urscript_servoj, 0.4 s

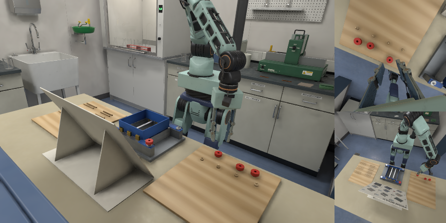R joints -11 44 42 105 -40 47 33, 393 325 106, 0 -1 -100, 64 -77 1, 42. Torso joints 441. Base. Camera 1103 628 521, -72 -57 -40, -63 77 3
servoj([-0.1841, 0.7685, 0.7293, 1.8304, -0.6974, 0.8193, 0.5789])
rq_move(177)
set_torso([0.441])
set_base([0.000, 0.000, 0.0000])

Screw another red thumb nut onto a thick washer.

servoj([-0.2148, 0.8439, 0.6893, 1.8326, -0.7727, 0.7548, 0.6226])
set_base([0.000, 0.000, -0.0001])
